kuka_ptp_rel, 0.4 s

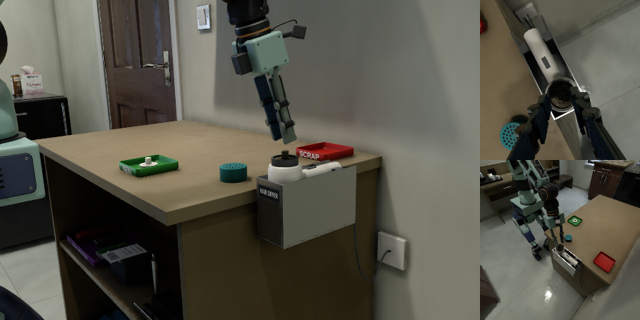R joints 41 27 33 113 -30 31 25, 536 -120 119, 27 -7 -96, -22 -97 0, 31. Torso joints 327. Base. Camera -54 -779 271, 58 78 -23, 80 -60 -4

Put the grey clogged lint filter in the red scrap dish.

PTP_REL {A1 -2.99, A2 2.93, A3 -3.67, A4 0.53, A5 -3.07, A6 -3.66, A7 2.72}
GRIP(30.2)
